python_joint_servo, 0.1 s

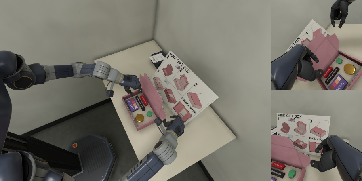R joints 47 54 -56 77 67 -56 22, 641 -196 1079, 11 60 -79, 99 -5 11, 14, tips 15 27 124, 15 67 125, 6 44 74, -10 40 66, -21 39 60. L joints 18 56 -56 99 28 -84 31, 547 10 1107, 16 -5 -99, -91 38 -16, 13, tips 15 -27 125, 15 -67 126, 6 -43 74, -10 -40 66, -21 -39 60. Torso joints 679. Base. Camera 380 -356 1779, 22 48 -85, 90 -44 -1
right.servo_j([0.824, 0.948, -0.980, 1.348, 1.172, -0.985, 0.377])
right.gripper.move(0.014)
right.move_thumb(0.015, 0.027, 0.124)
right.move_index(0.015, 0.067, 0.125)
right.move_middle(0.006, 0.044, 0.074)
right.move_ring(-0.010, 0.040, 0.066)
right.move_little(-0.021, 0.039, 0.060)
left.servo_j([0.309, 0.976, -0.983, 1.730, 0.488, -1.468, 0.536])
left.gripper.move(0.013)
left.move_thumb(0.015, -0.027, 0.125)
left.move_index(0.015, -0.067, 0.126)
left.move_middle(0.006, -0.043, 0.074)
left.move_ring(-0.010, -0.040, 0.066)
left.move_little(-0.021, -0.039, 0.060)
torso.move(0.679)
base.move(0.000, 0.000, 0.000)

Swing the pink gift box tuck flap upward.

right.servo_j([0.819, 0.897, -0.990, 1.377, 1.059, -0.939, 0.560])
right.move_index(0.015, 0.068, 0.125)
left.servo_j([0.209, 1.081, -0.940, 1.597, 0.424, -1.504, 0.659])
left.move_index(0.016, -0.067, 0.125)
left.move_middle(0.006, -0.044, 0.075)
left.move_ring(-0.011, -0.040, 0.066)
left.move_little(-0.021, -0.038, 0.060)
torso.move(0.678)
